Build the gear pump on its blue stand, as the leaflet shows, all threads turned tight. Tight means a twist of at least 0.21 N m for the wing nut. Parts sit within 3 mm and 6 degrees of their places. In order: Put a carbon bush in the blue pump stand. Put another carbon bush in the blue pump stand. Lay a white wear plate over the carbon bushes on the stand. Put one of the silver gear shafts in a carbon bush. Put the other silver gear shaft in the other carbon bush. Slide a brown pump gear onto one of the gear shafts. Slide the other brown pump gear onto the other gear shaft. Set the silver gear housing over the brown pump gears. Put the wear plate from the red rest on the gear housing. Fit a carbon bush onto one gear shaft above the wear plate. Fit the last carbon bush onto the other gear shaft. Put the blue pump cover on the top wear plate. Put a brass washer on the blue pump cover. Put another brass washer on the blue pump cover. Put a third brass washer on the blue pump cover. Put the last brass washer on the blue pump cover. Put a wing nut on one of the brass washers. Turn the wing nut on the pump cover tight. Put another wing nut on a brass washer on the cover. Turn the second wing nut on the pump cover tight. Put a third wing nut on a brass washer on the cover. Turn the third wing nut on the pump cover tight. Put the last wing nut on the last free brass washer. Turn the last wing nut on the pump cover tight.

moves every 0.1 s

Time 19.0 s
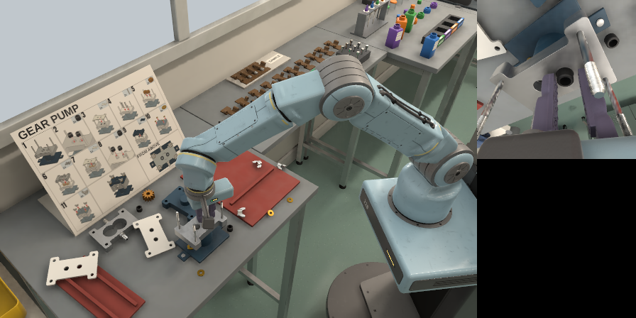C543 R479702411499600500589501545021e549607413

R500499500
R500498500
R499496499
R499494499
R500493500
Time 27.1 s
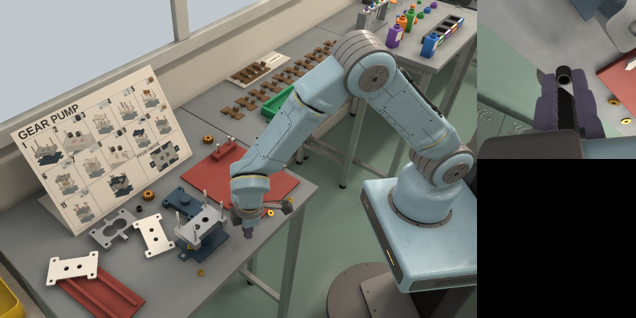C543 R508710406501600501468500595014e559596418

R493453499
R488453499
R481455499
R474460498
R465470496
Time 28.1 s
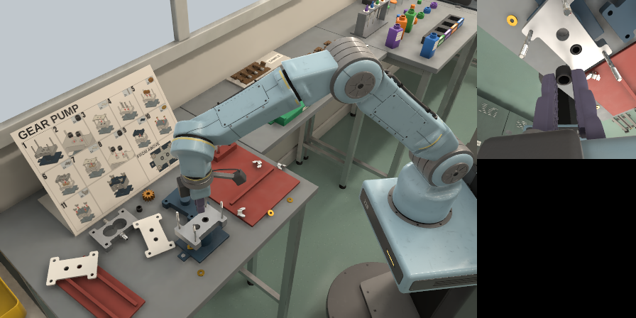C543 R479688404501600501468500595014e551603418

R493534499
R498524500
R500512500
R500504500
hold
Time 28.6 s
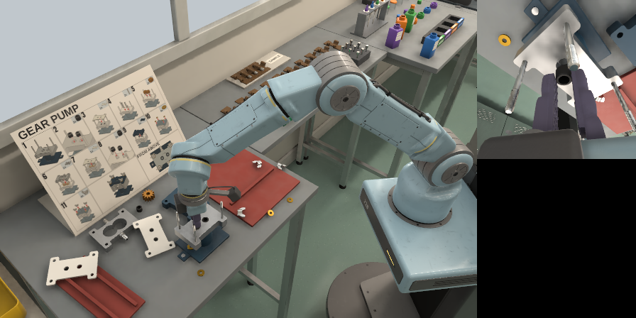C543 R477698404500600501467499594014e547608418

hold
R500503501
R500505501
R500506501
R500505500
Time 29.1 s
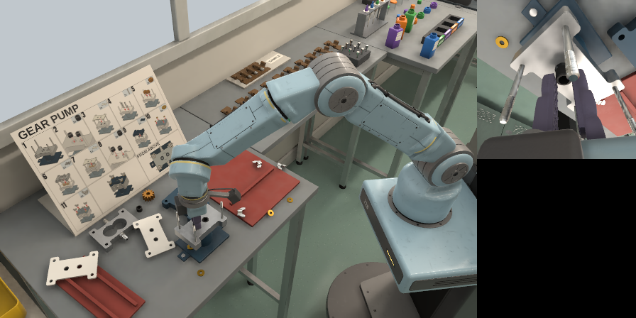C543 R477701404500600501467499594014e547608418

R500505500
R500505500
R500506500
R500508500500500499500
R500507500
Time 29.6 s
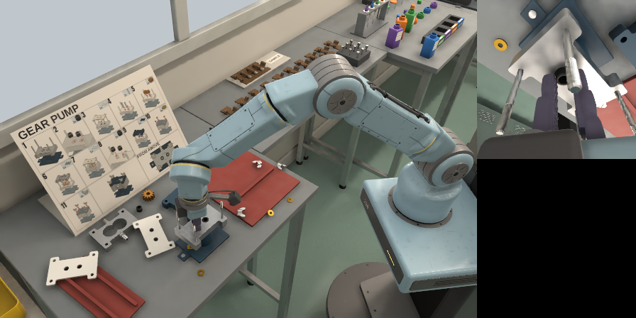C543 R477702404501600501467499594014e546609417

hold
hold
R500503500
R500501500500500500510
R500501500500500500507
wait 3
R500498500
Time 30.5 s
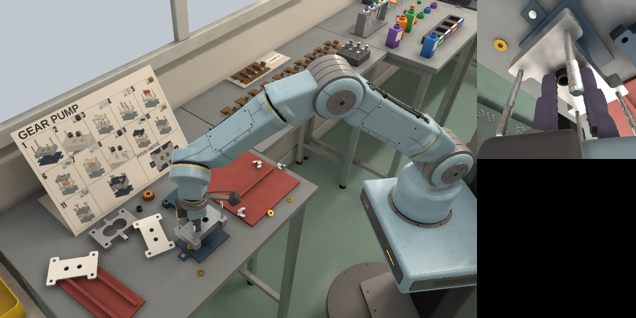C543 R477702404501600501467499594021e546610417

R500495499
R500492499
R500492500
R499495503
R498499507
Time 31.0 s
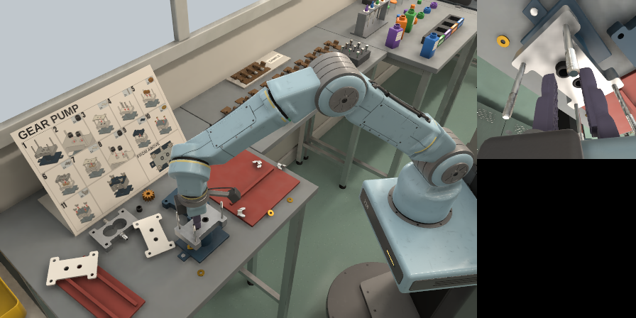C543 R477699404501600501467499594021e547608418

R498501508
R498501507
R499502504
R500504501
R500507500
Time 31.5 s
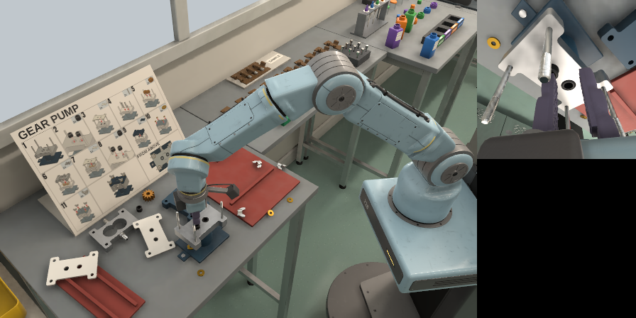C543 R476700407501600501467499595021e546609419

R500510500499500500500
R500511500
R500515500
R500517500501500499500
R500516500
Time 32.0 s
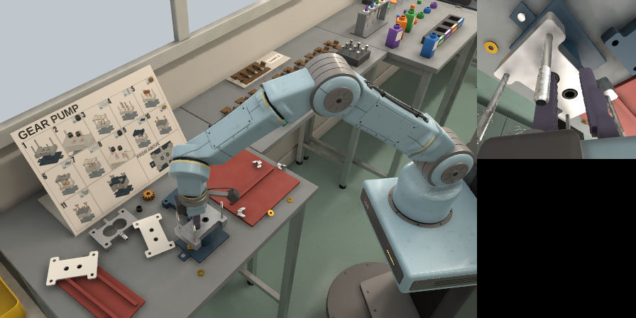C543 R476703407500600500467500595021e545610419

hold
R500516500
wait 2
R500506500
R500495500
R499476500500501500500
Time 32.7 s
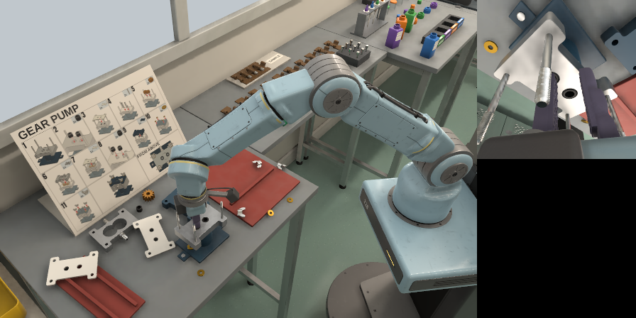C543 R476703407501600501467500595021e545610419

R497459500500504501500
R492457499500509502500
R488465499500514502500
R486476499500517501500
R485488500500517502540
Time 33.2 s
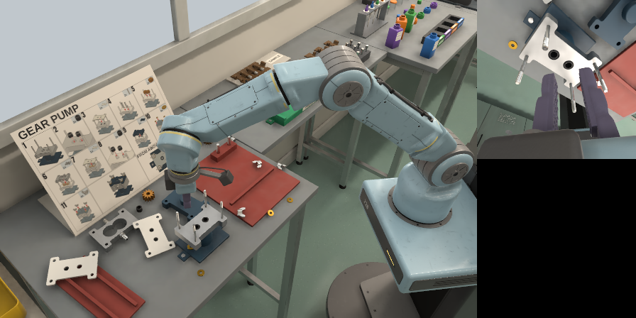C543 R471684407499600501487499599021e549606418

R484498499500517502500
R485501499500518502500
R485504499500518502500
R485506499500517502500
R485508499500517502500
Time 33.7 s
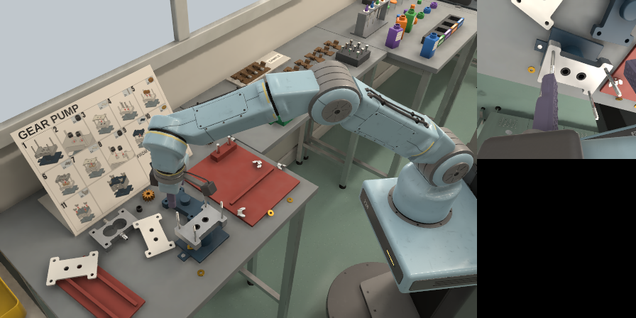C543 R463684407495600502520499598061e544613415

R485510499500518503500
R485511499500518503500
R485512499500517502500
R484513500500517502500
R485514500500518502500
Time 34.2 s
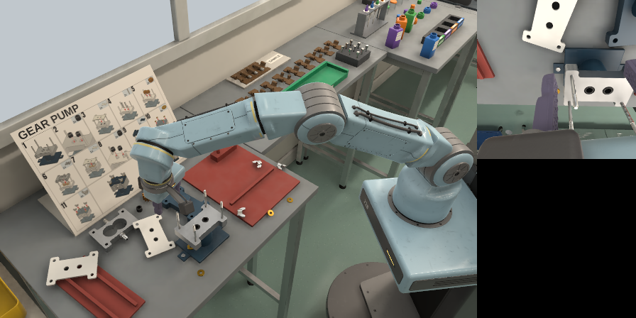C543 R454690406492600505551500586061e538623412

R485515499500518502500
R485516499500517503500
R485517499500517503500
R485518500500518502500
R485523500500517502500
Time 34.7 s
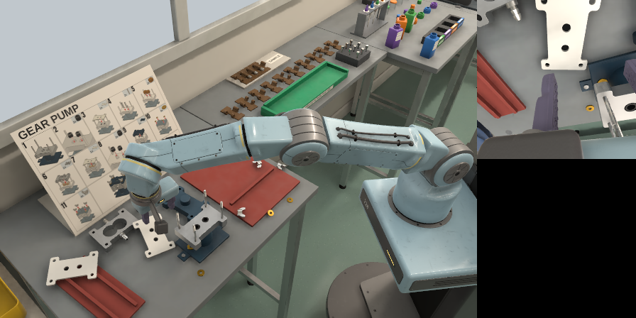C543 R446699406490599509577502564061e532638411

R486526500500516502500
R490525499500512502500
R494521500500506501500
R498511500
hold
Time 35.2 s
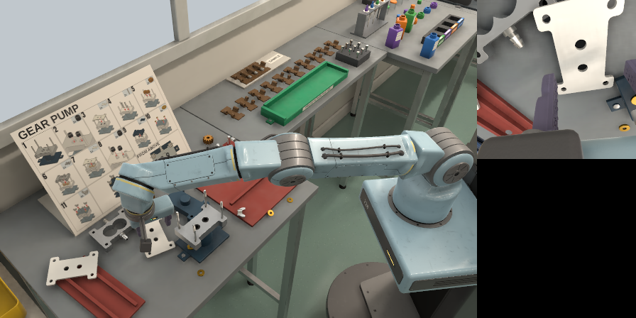C543 R442711406490599511587504549061e528652411

R500500500
R500500500
R500501500
R499506500
R498513501
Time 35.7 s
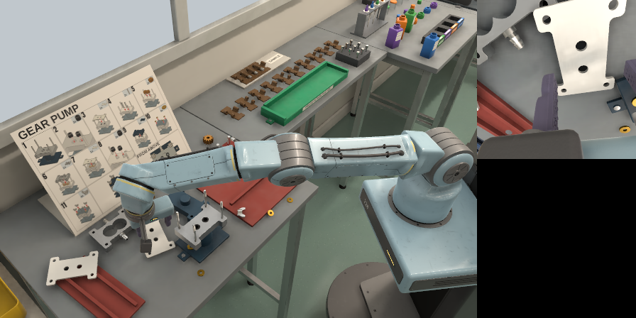C543 R442712406490599511587504549061e527652412

R498515502499501500500
R499513501
R499510501
R500507501
hold
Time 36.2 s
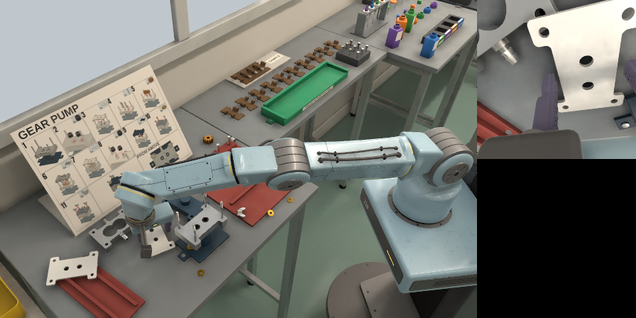C543 R441718407490599510587504548061e527656412

hold
hold
R500500500501500500460
R500500500501500500460
R500500500500500500460
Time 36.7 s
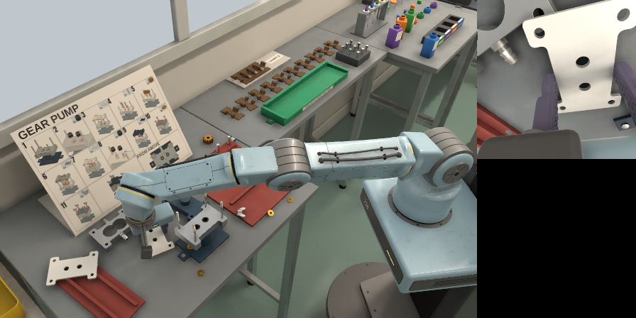C543 R441718407490599511587504548051e527656412

R500500500500500500490
R500500500500500500490
R500500500500500500490
hold
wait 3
R500489500
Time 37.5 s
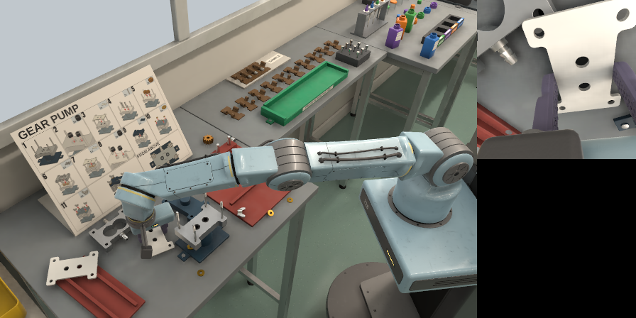C543 R441718407490599511587504548051e527656412

R500475500
R500460500
R501450500
R503446501499503500500
R506447502499506500500
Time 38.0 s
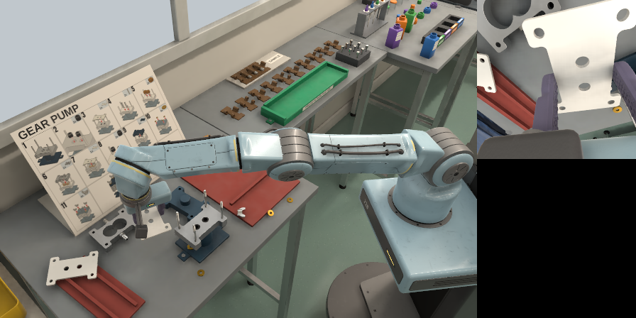C543 R442696407489599510588504547051e528649414

R511452503499511499500
R515458503498516499500
R518467503497519499500
R519478504497519499500
R518487503498519499500
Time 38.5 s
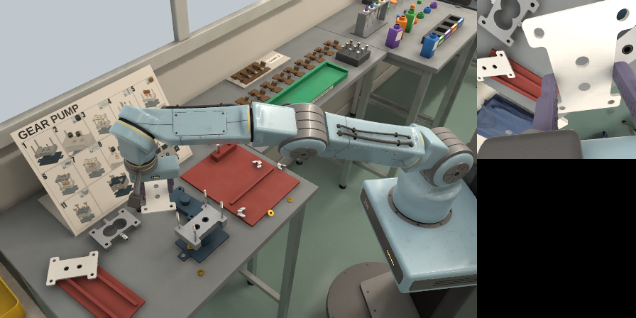C543 R449676409493599509598505519051e534631413

R518490503498519499500
R517494503498518499500
R518496504498518500500
R518498504498519500500
R518499504497519499500
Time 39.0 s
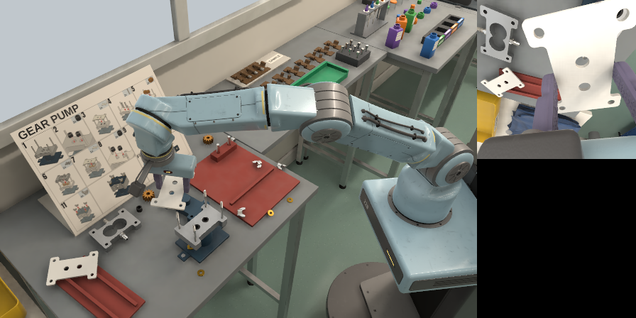C543 R459673410497600507598505483051e543617408

R517501503497519499500
R517503503498519499500
R518505503498519499500
R518509504497519499500
R517516503497518499500
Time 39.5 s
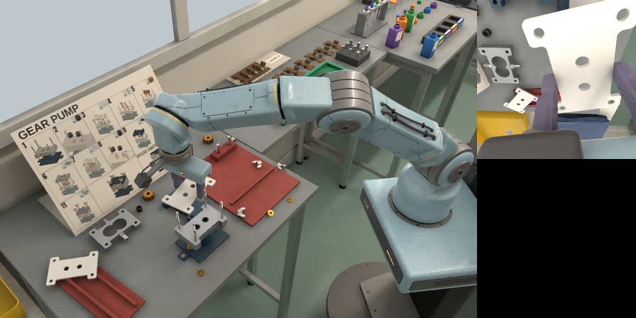C543 R469675412500600503586502449051e549610405

R516522503498517499500
R511525502499511499500
R505523501499505500500
R501515500500502500500
hold
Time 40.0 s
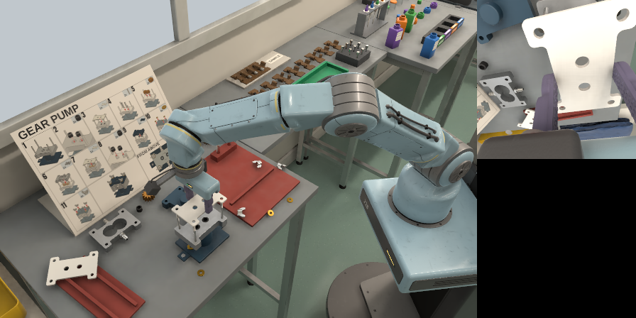C543 R474687413501600501575500434051e551610402

hold
hold
hold
R500501499
R500503500499500500500
R500505500
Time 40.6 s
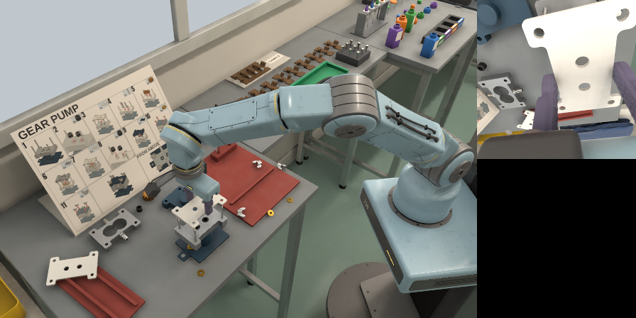C543 R474688413501600500575500434051e550610402

R500506500
R500509500
R500513500
R500517500
R500518500
